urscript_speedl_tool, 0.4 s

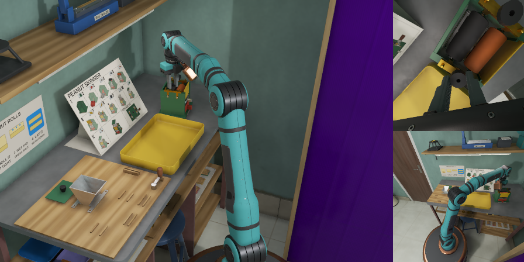R -89 974 1933, 0 100 0, 81 0 59, 26. Base. Camera 1146, 1 54 84, 100 -2 0

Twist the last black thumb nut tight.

speedl(in_tool([0.001, -0.001, 0.000, -0.01, -0.01, -1.50]), a=5)
rq_move(160)
set_base([0.000, 0.000, 0.000])
